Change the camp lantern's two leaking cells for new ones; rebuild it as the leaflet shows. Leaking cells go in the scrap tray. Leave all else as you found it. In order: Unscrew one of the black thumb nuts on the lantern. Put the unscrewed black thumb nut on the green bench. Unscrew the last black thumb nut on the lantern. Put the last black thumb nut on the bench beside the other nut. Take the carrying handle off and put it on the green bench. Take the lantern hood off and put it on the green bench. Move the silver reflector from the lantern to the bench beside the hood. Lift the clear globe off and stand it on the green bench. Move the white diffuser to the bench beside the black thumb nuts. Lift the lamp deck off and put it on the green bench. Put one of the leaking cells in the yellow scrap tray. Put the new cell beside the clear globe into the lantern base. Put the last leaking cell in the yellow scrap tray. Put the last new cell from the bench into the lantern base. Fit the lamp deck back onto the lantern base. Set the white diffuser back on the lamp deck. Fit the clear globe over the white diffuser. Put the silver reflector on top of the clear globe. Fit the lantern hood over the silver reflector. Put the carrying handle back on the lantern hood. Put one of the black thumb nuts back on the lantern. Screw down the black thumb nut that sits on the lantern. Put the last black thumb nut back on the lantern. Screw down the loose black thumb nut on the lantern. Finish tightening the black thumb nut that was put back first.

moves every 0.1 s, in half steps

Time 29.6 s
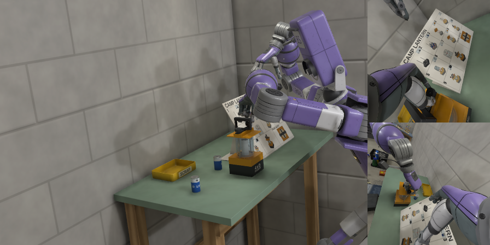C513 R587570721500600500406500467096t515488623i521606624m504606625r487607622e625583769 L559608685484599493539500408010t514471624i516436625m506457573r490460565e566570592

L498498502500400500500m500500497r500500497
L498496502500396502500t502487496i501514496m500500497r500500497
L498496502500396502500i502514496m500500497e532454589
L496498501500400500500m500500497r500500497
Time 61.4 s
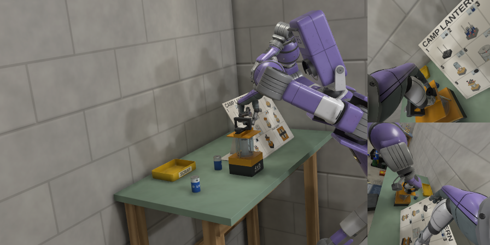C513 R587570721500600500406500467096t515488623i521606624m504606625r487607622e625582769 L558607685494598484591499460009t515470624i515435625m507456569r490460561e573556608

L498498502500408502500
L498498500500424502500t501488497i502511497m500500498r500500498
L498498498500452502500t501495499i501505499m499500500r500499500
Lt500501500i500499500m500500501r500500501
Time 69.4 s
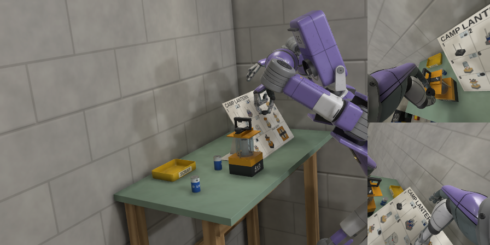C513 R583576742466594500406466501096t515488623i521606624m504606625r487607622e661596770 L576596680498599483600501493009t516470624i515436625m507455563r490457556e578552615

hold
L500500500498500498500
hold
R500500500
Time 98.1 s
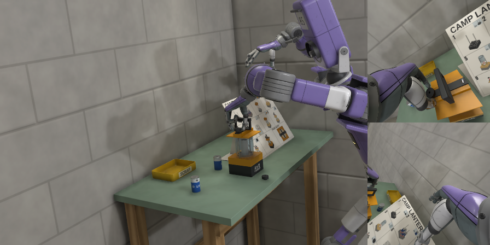C513 R583560742465594500406465501096t515488623i521606624m504606625r487607622e676570764 L545607667500600499585500447019t515477624i515429625m506457573r490460566e571554580

L500500500502600500500
L500500500502596500500
L500500500502586500500
L500500502502572498500t500498500i500501500
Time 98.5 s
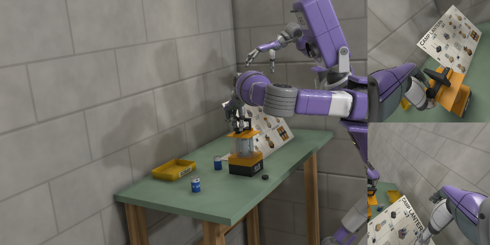C513 R583560742465594500406465501096t515488623i521606624m504606625r487607622e676570764 L545607667499600500533500406019t515477624i515429625m506457574r490460566e570564572

L500500502502548498500t500493500i500507500
Lt500488500i500512500
L500500500500484500500t500494500i500507500e505482497
L498500500500450500500t501497499i501501499
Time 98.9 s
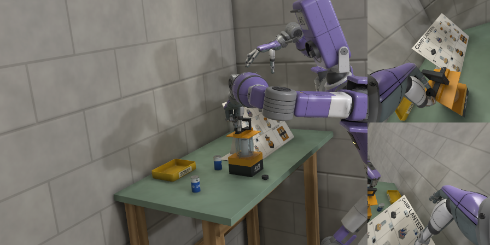C513 R583560742465594501406465501096t515488623i521606624m504606625r487607622e676570764 L545607667500600501530501405011t514472625i515436626m507457574r490460566e570567572

L500500500498428500500t502491497i502506497m500500497r500500497
L500500500500414500500t502487496i502511496
L500498500500404500500t502488496m500500497r500500497
L500496500500402500500t502486496i501513496m500500497r500500497
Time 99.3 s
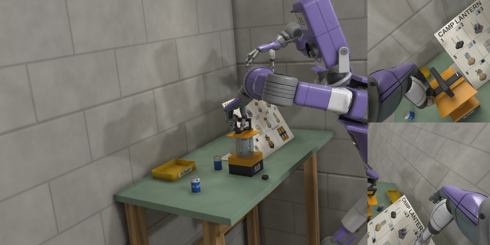C513 R583560742466594501406466501096t515488623i521606624m504606625r487607622e676570764 L545608667500600500582500442009t515470624i516435625m507456571r490460562e571557576

L498496500500398500500m500500497e499454573
L500496500500394500500m500500497r500500497
L500496500500406502500m500500497r500499497e502468586
L500496500500422502500t502487497
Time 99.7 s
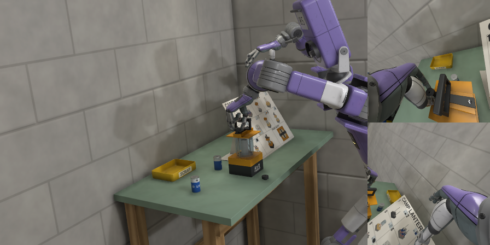C513 R582560742466594501406466501096t515488623i521606624m504606625r487607622e676570764 L545607667500600500599500511009t515471624i516436625m507456567r490459558e571549592

L500496498500446500500t501494499i501506499m500500499r500501500
L500498500500476500500t500500499i500499500m500500502r500501502
L500498500500510500500t500501500i500499500
L500498500500544500500t500501500i500498500e500502461
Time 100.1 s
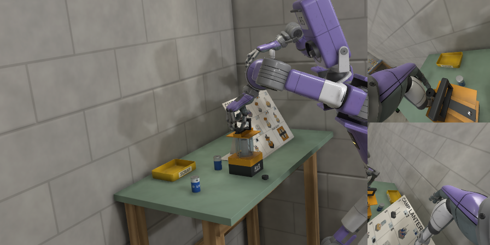C513 R583560742465594500406465501096t515488623i521606624m504606625r487607622e676570764 L545607667500600501598500519012t515473624i516434625m507456568r490460560e571548598

L500500498500572500500t500502500i500498500
L500502500500590500500t500503500i500497500e501518418
L500502500500600500500i500499500
L502502500500604500500
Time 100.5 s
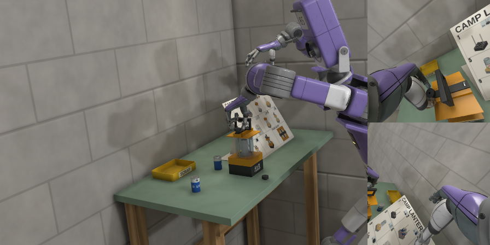C513 R583560742465594500406465501096t515488623i521606624m504606625r487607622e676570764 L545607667500600500589500454016t515475624i516431625m507456568r490460560e571552582

L502502500500604500500t500502500i500499500m500500502r500500502
L500502500502598500500m500500504r500500504
L500500500502592500500i499498500m500500504r500500505e495548474
L500500500502580500500m500500503
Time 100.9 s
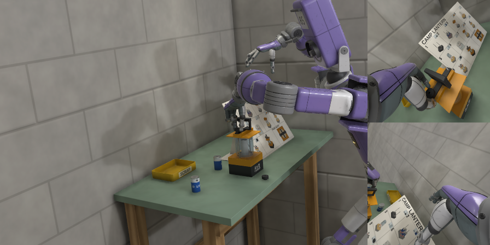C513 R583560742465594500406465501096t515488623i521606624m504606625r487607622e676569764 L545607667499600499544500410018t515477624i515430625m507457572r490460564e571562572

L500500502502558498500t500495500i499505500m499500503r500500502
L500502500500530498500t500489500i500511500
L500500500500496500500t500488500i501512500
L500502500500462500500t501497499i501502499m500500499e507472495
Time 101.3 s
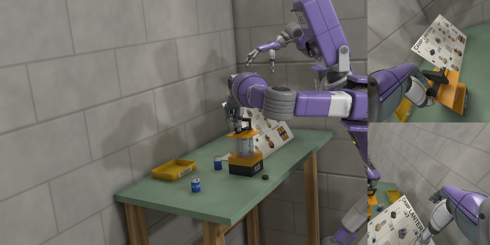C513 R583560742465594501406465501096t515488623i521606624m504606625r487607622e676569764 L545607667500600500526500403010t514472625i515436626m506457574r490460566e570567572

L500502500500436500500t501493497i501506497m500500497r500499498
L500500500500418500500t503487495i502511495r500500497
L500498500500410500500m500500497r500500497e509442526
L500496500500400500500t503487496i502513496m500500497r500500497
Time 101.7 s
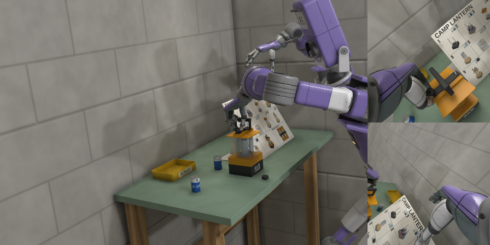C513 R582560742466594501406465501096t515488623i521606624m504606625r487607622e676569764 L545608667500600500577500437009t515470624i516436625m506456571r490460563e572556575

L500496500500398500500t502487497m500500497r500500497
L500496500502398500500m500500497r500500497e499462582
L500496500500402500500m500500497r500500497
L500496500500414500500e503476582
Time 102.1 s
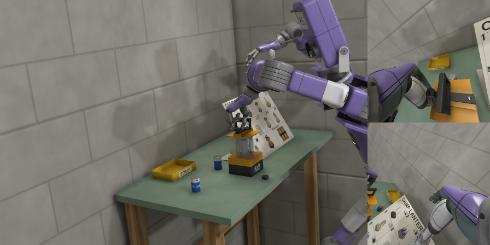C513 R582560742466594501406466501096t515488623i521606624m504606625r487607622e676570764 L545607667500600501600500505009t515471624i516436625m506456567r490459559e571548590

L500496500500434502500t501492498i500509498
L500498500498464502500t500498500i500502500m500500501r500500501
L500498500498494500500t500501500i500499500
L500498500500530500500i501499500
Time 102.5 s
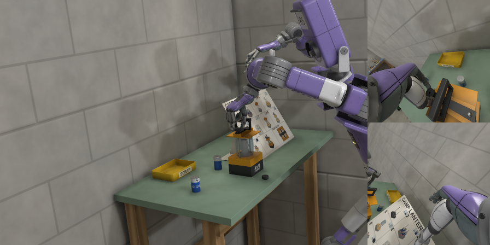C513 R583560742465594500406465501096t515488623i521606624m504606625r487607622e676569764 L545607667500600500597500524012t514473624i516434625m506456567r490459559e572546599

L500500500500562500500t500501500i500498500
L500502500500586500500t500502500i500498500e500514420
L502502500500598500500t500503500i500497500
L502500500500602500500t500503499i500499499
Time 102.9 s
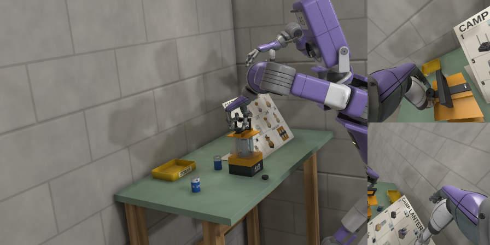C513 R583560742465594500406465501096t515488623i521606624m504606625r487607622e676570764 L545607667500600499592500460016t514475624i516432625m506456567r490459559e572550584

L500500500500602498500m500500501r500500501
L500502500502598498500t500502500i499499500m500500504r500500504e499548447
L500502500502594500500i499498501m500500505r500500505
L500500500502584500500m500500502r500500504
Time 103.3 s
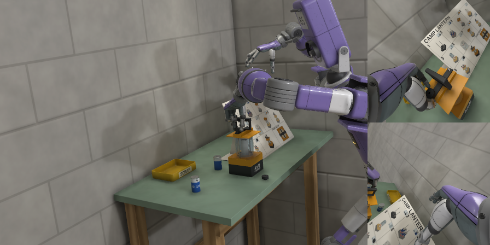C513 R583560742465594500406465501096t515488623i521606624m504606625r487607622e676569764 L545607667499600499543500410019t514477624i515430625m506457572r490460564e571560572

L500500500502568498500t501498500i500501500m500500503r500500503
L500500500502540498500t501492500i500508500
L500502500500512500500t501488500i501512500
L500500500500476500500t500490500
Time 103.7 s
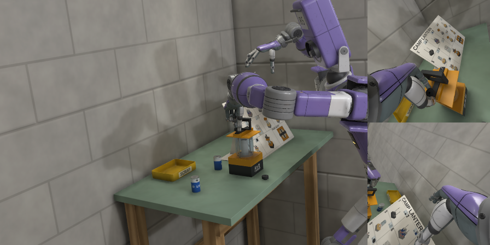C513 R582560742465594501406465501096t515488623i521606624m504606625r487607622e676569764 L545607667500600500522500403011t515472625i516436626m506457574r490460566e570566572

L500500502500446500500t500498499i500502498e511458496
L500500500500424500500t502492497i501507497m500500497r500500497
L500500500500412500500t503487495i502512495
L500498500500406500500i501512496m500500497r500500497
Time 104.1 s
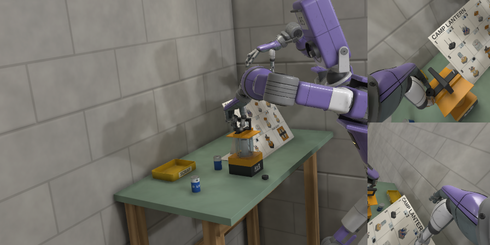C513 R582560742465594500406465501096t515488623i521606624m504606625r487607622e676570764 L545607667500600500573500431009t515471624i516436625m506457571r490460563e572556574

L500496500500400500500t502487497i501514496m500500497r500500497e503446562
L500496500500398500500m500500497
L500496500500396500500m500500497r500500497e503458591
L500496500500406502500m500500497r500499497
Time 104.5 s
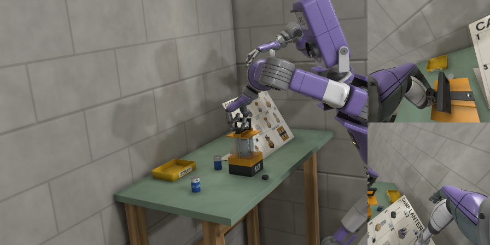C513 R582560742466594501406466501096t515488623i521606624m504606625r487607622e676570764 L545607667500600501600500499010t515471624i515436625m506456568r490459560e572547589

L500498500500424502500t502489497i502512497
L500498500500452500500t501495499i501505499m500500501r500500501
L500498500500480500500t500500499i500499500r500501502
Lt500501500
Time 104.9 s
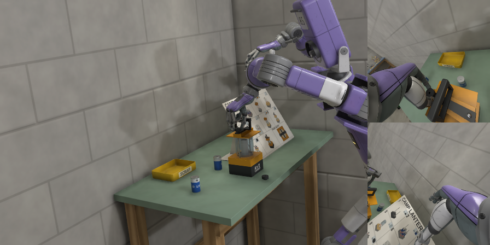C513 R582560742466594501406466501096t515488623i521606624m504606625r487607622e676570764 L545607667499600501596500528012t514473624i515435626m506457568r490459560e573545599

Lt501501500i500498500
Lt501502500i500498500
Lt501504500i500496500
Li500496500m500500502r500500503
Lt500502500r500500504
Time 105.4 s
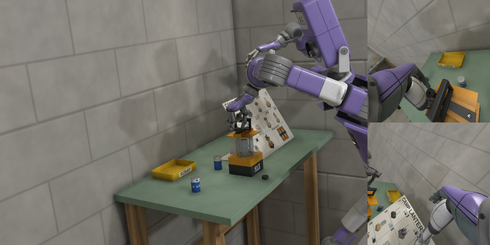C513 R583560742465594500406465501096t515488623i521606624m504606625r487607622e676570764 L545607667499600501596500528018t515476624i515431626m506456568r490460561e573545599

L500500500500506500500m500500502r500500504
L500500500498530500500m500500502r500500503
L500500500498558500500m500500502e499504447
L502502498500582500500m500500502
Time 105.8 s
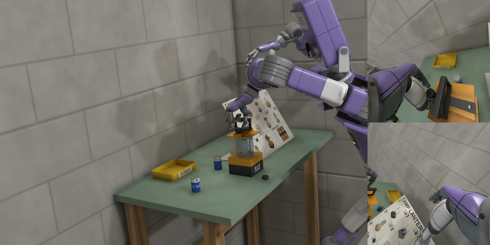C513 R583560742465594500406465501096t515488623i521606624m504606625r487607622e676570764 L545607667500600500600500506019t515477624i515429626m506457571r490460565e572546594

L502502498500594498500m500500502
L500500500500600498500m500500502e500538414
L500500502502602500500m500500502
L500500500502600500500
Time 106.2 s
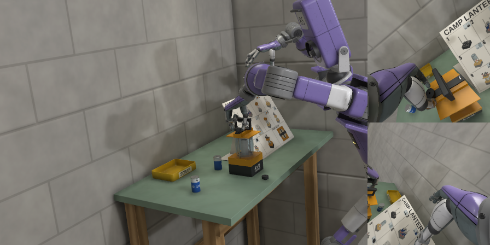C513 R583560742465594500406465501096t515488623i521606624m504606625r487607622e676570764 L545607667500600499578500437019t515477624i516429626m507457574r490460566e572553577

L500502500502592500500
L498502500502584500500e494544480
L498500500502570498500t500498500i500503500
L500498502500544498500t500493500i500509500
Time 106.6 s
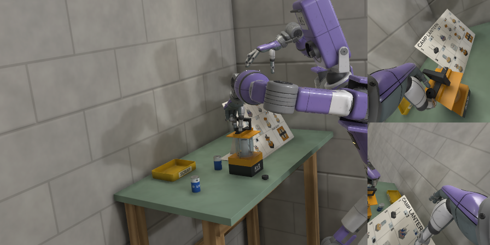C513 R582560742465594500406465501096t515488623i521606624m504606625r487607622e676570764 L545607667500600500527501404018t515476624i516430626m507457574r490460566e571563572

Lt500489500i500512500
L500502500500480500500t500492500i500506499
L500502500500448500500t500498499i500503499
L500502500500426500500t501493497i501509497m500500499r500500499
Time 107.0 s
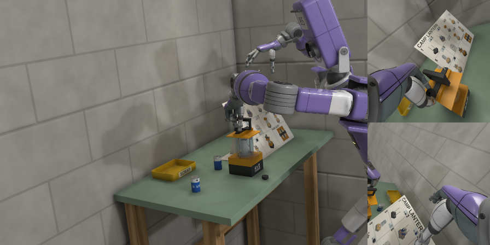C513 R583560742465594500406465501096t515488623i521606624m504606625r487607622e676570764 L545607667500600500537500407011t514473625i515436626m507457574r490460566e571561572

L500500500500412500500t502488497i502515496m500500497r500500497
L500498500500404500500t503485496i503516495e508442539
L500498500500400500500m500500497r500500497
L500498500500398500500m500500497r500500497e502454578
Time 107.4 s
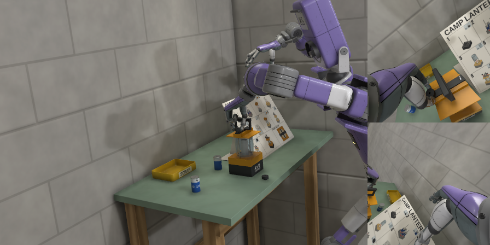C513 R582560742466594501406466501096t515488623i521606624m504606625r487607622e676570764 L545607667500600500584500445010t514472624i516437626m507456572r490460563e573550580

L500498500500398500500m500500497
L502498500500406502500m500500497r500500497e506468589
L502498500498422502500t502487497i501514496
L502498500498450500500t501494499i500506498m500500499r500500499
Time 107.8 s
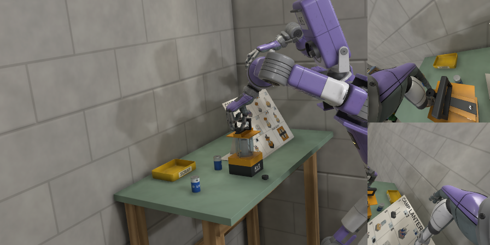C513 R582560742466594501406466501096t515488623i521606624m504606625r487607622e676570764 L545607667499600501598501520010t514472624i516437626m507456568r490460559e573544597

L502498500500480500500t500501500i501500500m500500502r500500502
L502498500500512500500i501499500
L502498500498546500500t500502500i500499500
L500500500498574498500t501502500i500499500e498510432
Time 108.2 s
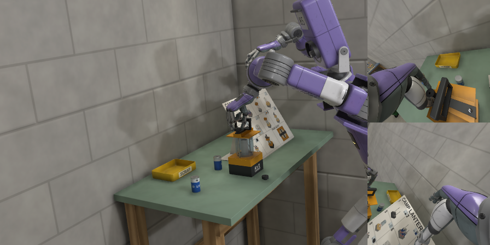C513 R583560742465594500406465501096t515488623i521606624m504606625r487607622e676570764 L545607667499600500599501513013t514473624i516434626m507456569r490460561e573544596

L500502500500592498500t500504500i500497500
L502502498500600500500t501504500i500494499m500500502r500500502
L502502498500602500500t501502500i499495499m500500503r500500504e499542418
L500502500502598500500i499498499m500500504r500500504
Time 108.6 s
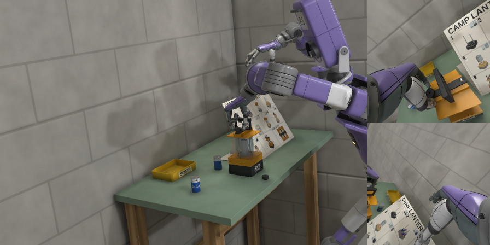C513 R583560742465594500406465501096t515488623i521606624m504606625r487607622e676570764 L545607667500600499583500444019t515477624i516429625m507456571r490460563e573551578

L498500502502594500500i499500500r500500503
L498500500502588500500
L500500500502576498500
L500502500500558498500t500495500i500504500
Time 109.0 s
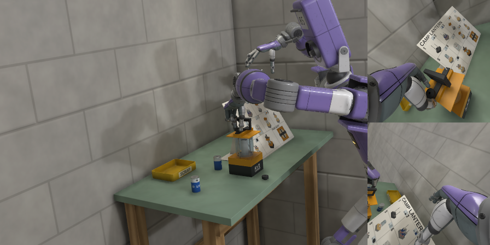C513 R583560742465594500406465501096t515488623i521606624m504606625r487607622e676570764 L545607667500600500532500405020t515477624i515429625m507456574r490460566e571562572

L500502502500530500500t500489500i500510500
L500500502500498500500t500488500i501512500e502490502
L500498500500462500500t500498499i500502499
L500500500500436500500t501494497i501504497m500500498r500500498
